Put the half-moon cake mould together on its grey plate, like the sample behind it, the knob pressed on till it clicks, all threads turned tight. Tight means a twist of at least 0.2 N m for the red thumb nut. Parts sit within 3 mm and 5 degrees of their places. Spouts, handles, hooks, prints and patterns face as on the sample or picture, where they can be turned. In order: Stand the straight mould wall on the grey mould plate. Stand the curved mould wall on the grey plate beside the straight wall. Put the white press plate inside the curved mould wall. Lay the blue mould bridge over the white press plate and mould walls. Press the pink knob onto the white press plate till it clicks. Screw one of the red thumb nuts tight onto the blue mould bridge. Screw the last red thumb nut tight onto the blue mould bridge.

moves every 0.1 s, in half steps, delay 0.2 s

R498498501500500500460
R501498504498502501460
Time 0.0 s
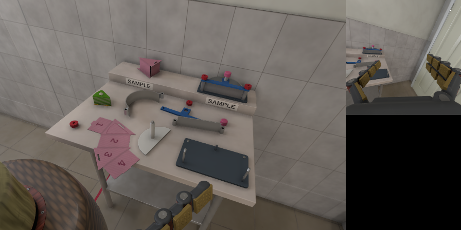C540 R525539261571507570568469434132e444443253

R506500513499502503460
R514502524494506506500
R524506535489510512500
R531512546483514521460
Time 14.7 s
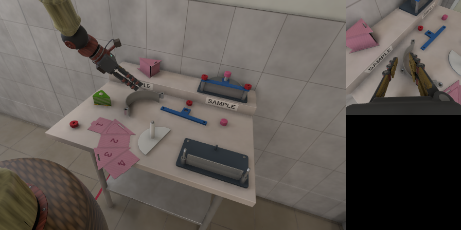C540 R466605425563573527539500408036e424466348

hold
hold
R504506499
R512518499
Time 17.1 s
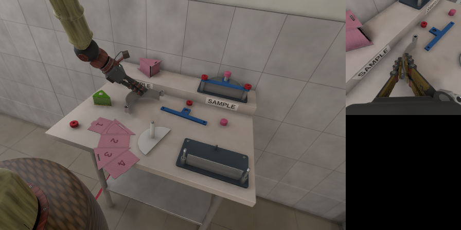C540 R472615427563572527539500408006e428474355

R524416474500510500500
R541428460500516500500
R556440448499520498500
R569460431499526498500
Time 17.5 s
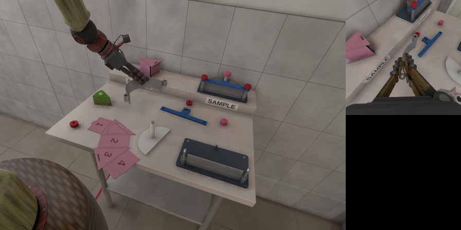C540 R477597422565572523533501406006e430461343

R577478424500530500500
R580492419500532500500
R580498419499532498500
R580500419499532498500
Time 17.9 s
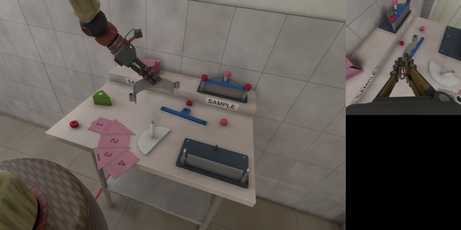C540 R490591410568573512516501401006e435458338

R580498419499532498500
R582498418500530500500
R582498418500532500500
R580498419499532498500
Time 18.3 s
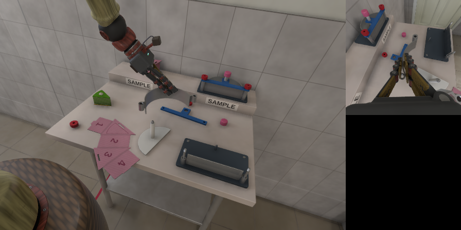C540 R507592393569572496494501400006e443457336

R579500420497530499500
R579500420499530498500
R580500419500532500500
R579498417500532500500
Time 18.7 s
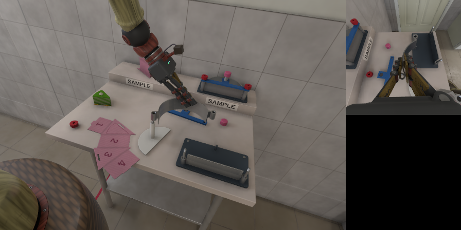C540 R524593377566573481472500404006e452457333

R579500420499530498500
R577500424499528498500
R572504427499528498500
R560508438500524500500
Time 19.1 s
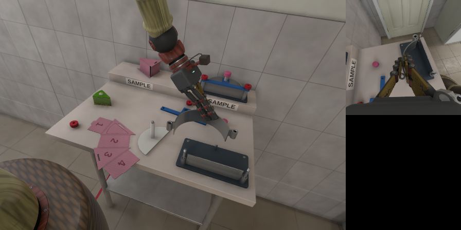C540 R540593361560573467451501413006e463459330

R545512453500518500500
R533520466499512498500
R522526475499508498500
R512528485500504500500
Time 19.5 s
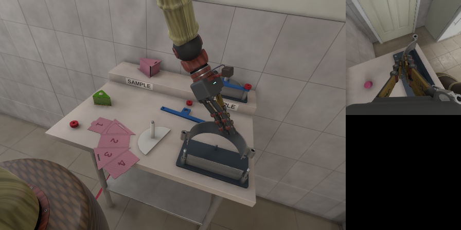C540 R552596349554573458438500421006e472462328

R504522495500502500500
R499512498
hold
hold
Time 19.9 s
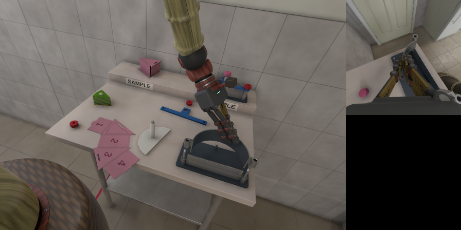C540 R555602346553572456436500424006e477467331

hold
hold
hold
hold
R497500499503500501500
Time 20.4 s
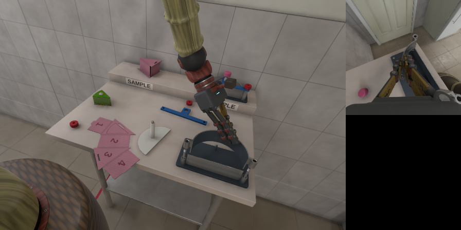C540 R555603346553572456436501423006e477467331

R497506499504500499500
R498510497
R498512497502500499500
R499514498
R499514498
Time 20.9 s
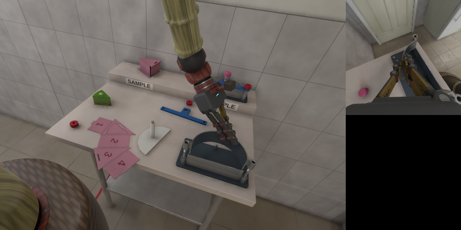C540 R554604346554573457436502423006e478467331

R499514498
R499516498
R499524498
R499530498
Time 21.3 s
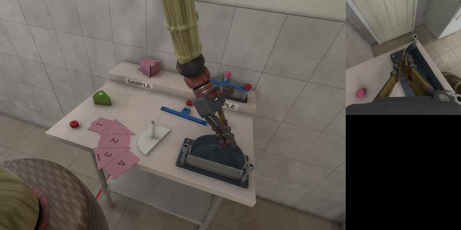C540 R554608346554573457436503424006e479470332

R499526498
R499518498
R499512498
R499508498
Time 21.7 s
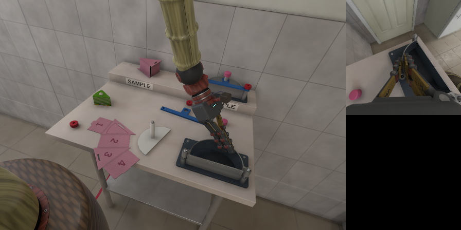C540 R554614346554573457436503424006e481474335

hold
hold
R499500498500500500518
hold
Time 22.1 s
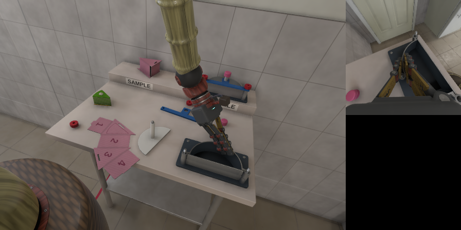C540 R554616347554573457436503424006e482475335

hold
hold
hold
Re512496511
hold
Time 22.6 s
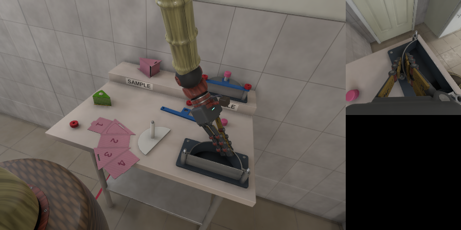C540 R554617347554573457436503424020e482476336

hold
hold
hold
R494484502
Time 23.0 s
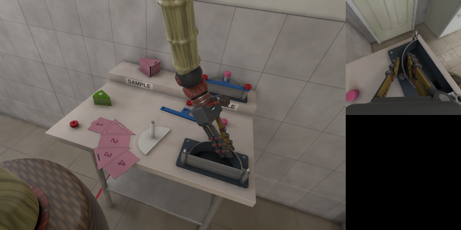C540 R554617347554573457436503424025e482475336

R489470505
R481446511500496500500
R471434515500490500500
R463432517500474500500
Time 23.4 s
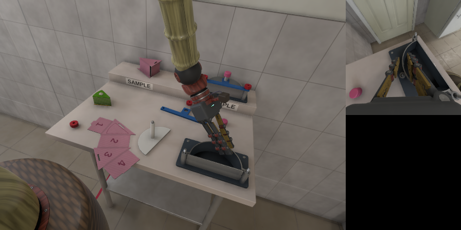C540 R553613348554573458436503423025e481473336

R458446514501460502515
R457462512503448508500
R461476510506444515500
R464486507506444523500
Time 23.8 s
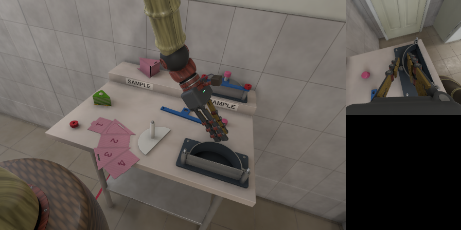C540 R544600352562574474459503409025e468459326

R466492506505444528500
R465496505503442529500
R466500504501442526500
R465502502497440521500
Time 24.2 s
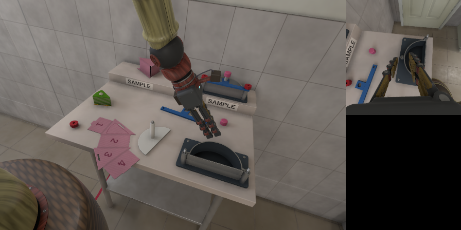C540 R536598353553585501499502400040e463450312

R465504502495440518500
R467504501495444513500
R471506503497450509500
R472506502497452507500
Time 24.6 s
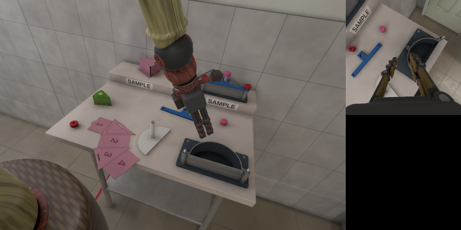C540 R530599354539591516535501406040e464446307

R470506499498450504500
R466506499498446501500
R464504500500444500500
R462504501503440498500
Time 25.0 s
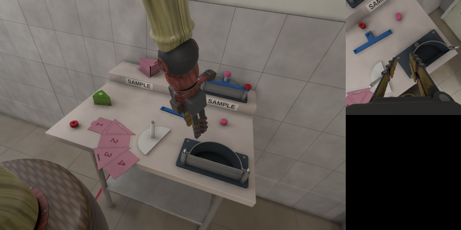C540 R523601355526593527570501429040e467444305

R461506500507438496500
R461508500508438494500
R462506501511438495500
R462504501513438498500
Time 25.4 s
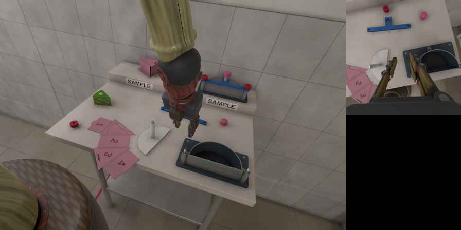C540 R516602355515591538592501460040e468445302

R464504500516438499500
R462504501517438500500
R461504500520440501500
R462502501522442504500
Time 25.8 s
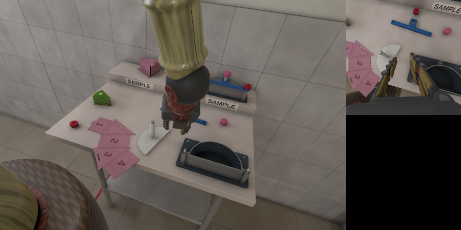C540 R507604356494586551599501510040e475448300

R464504500519446507500
R468504500517450508500
R473502499512460507500
R479500497508470504500
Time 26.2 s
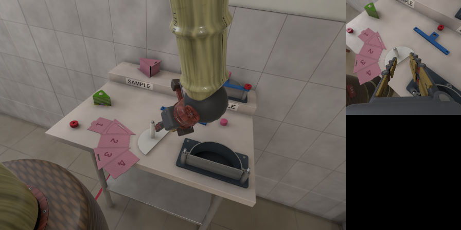C540 R501605357473579556590500544040e482453300

R484498498504478502500
R490498500501486502500
R494498502
R496498501
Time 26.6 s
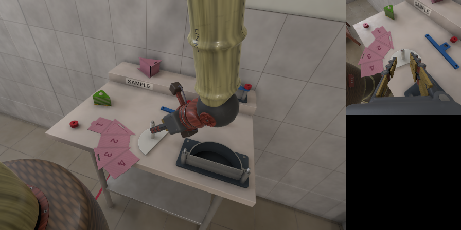C540 R498605357459575552579500562040e488457302

hold
hold
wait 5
R493502507
R486510515
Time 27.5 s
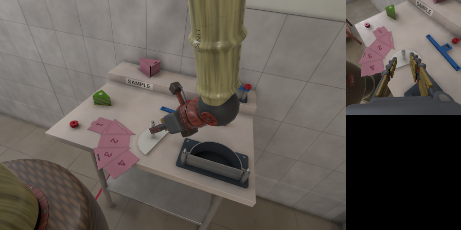C540 R497605357458575552578500563040e489457303

R477520523
R471526529
R474524530
R478518525501500502460
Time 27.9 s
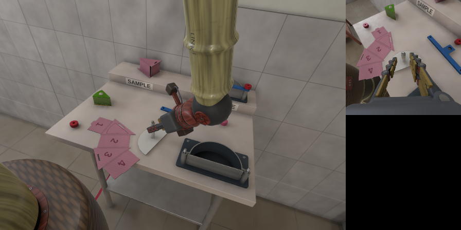C540 R493609361458575551578501563040e489460307

R482512517
R488508511
R493502504
hold
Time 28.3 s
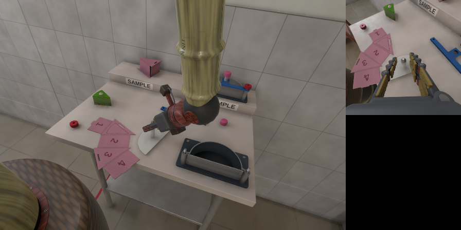C540 R490613366457574552578501563036e490463312

hold
R499498498
hold
hold
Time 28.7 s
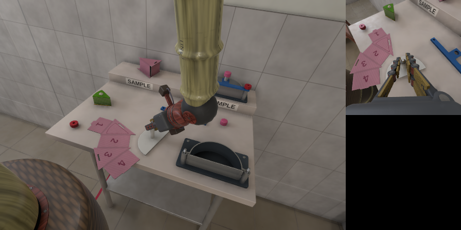C540 R490613366457574552578501563015e490463312

R499484498
R499468498500502500500
R507442496499506498500
R518426490499512498500
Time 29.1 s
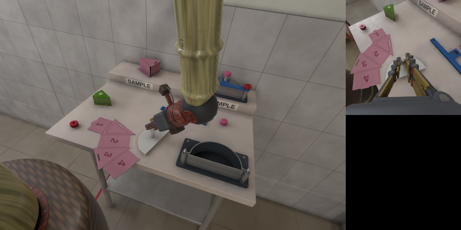C540 R490612366458574552578501563014e490462311

R538428481499526498500
R557442474499540498500
R576454466499552498500
R585462462498560497500
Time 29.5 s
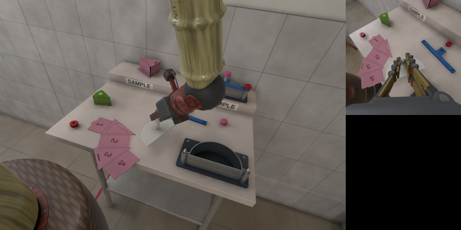C540 R496598363466575557586500551014e481453304

R590464458496562498500
R590464458496562498500
R590464458495564496500
R589466460493564497500
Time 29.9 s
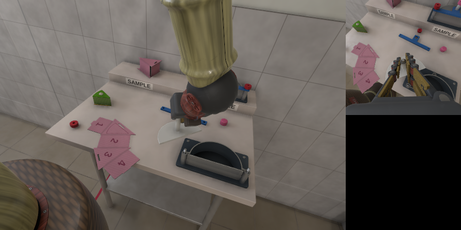C540 R514591355493576564599500511014e474446293

R586470459494562499500
R582478461496558498500
R571494466496550498500e501500502
R559510472497542499500e516508509
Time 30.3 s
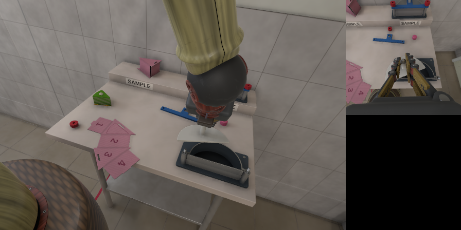C540 R535585346525578557593498462014e465442287

R538530481497530499500e530518516
R521544488497518499500
R508542494
R501530497499504498500
